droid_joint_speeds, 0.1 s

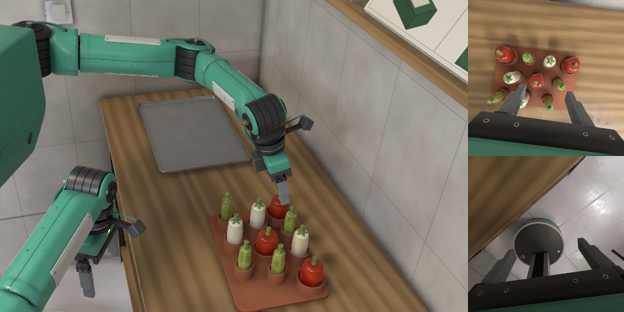R joints 71 45 -80 134 -102 97 -93, 396 -151 1040, 0 0 -100, 0 -100 0, 110. L joints 83 24 -79 81 -112 94 79, 718 127 1097, 23 11 -97, 42 -91 0, 70. Torso joints 742. Base. Camera 767 -844 1854, -13 81 -57, 98 19 5

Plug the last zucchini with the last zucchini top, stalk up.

done
